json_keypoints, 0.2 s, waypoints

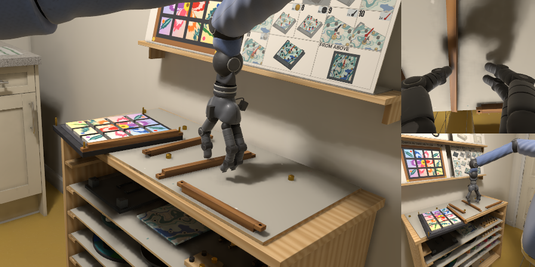R 699 -374 50, -1 1 -100, -36 -93 -1, 70, tips 0 -47 176, 15 45 177, -15 45 177. Base. Camera -245 -902 493, 80 50 -33, 55 -83 7
{"arm": {"points": [700.3, -375.8, 169.7, 715.7, -332.5, 50.1, 683.2, -416.4, 49.4], "thumb": [0.0, -47.2, 175.5], "index": [15.2, 45.2, 176.7], "middle": [-15.2, 45.4, 176.5]}, "base": [0.0, 0.0, 0.000]}

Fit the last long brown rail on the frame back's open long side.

{"arm": {"points": [699.6, -376.6, 174.1, 714.7, -333.9, 54.4, 682.6, -416.9, 53.8], "thumb": [0.0, -45.0, 173.0], "index": [15.2, 43.4, 173.7], "middle": [-15.2, 43.6, 173.5]}}
